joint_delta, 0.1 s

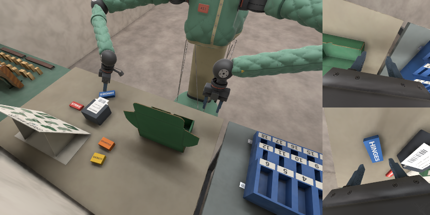R joints 60 72 -79 116 -128 83 -76, 671 -490 94, 21 -31 -93, 82 57 0, 70. L joints 96 50 -113 127 68 -71 82, 639 178 162, 22 1 -97, -1 100 1, 56. Torso joints 743. Base. Camera 1186 187 781, -56 -30 -77, -43 90 -3

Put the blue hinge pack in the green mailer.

R486494492480487478492500 B500500500
